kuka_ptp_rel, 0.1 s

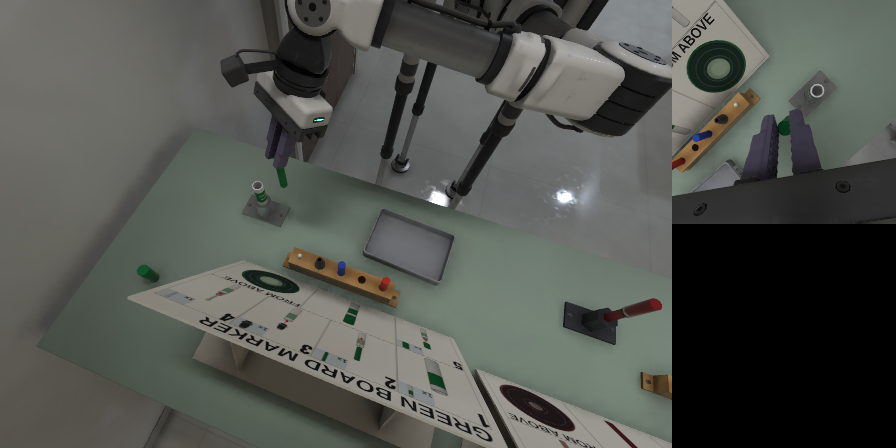R joints -43 103 74 113 -90 -84 128, 732 -150 214, 37 -15 -92, -37 -93 0, 12. Torso joints 628. Camera 974 95 644, -39 -22 -89, -52 86 2

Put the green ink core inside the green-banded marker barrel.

PTP_REL {A1 2.01, A2 0.35, A3 0.85, A4 -0.10, A5 0.50, A6 0.25, A7 -1.89}
GRIP(9.5)
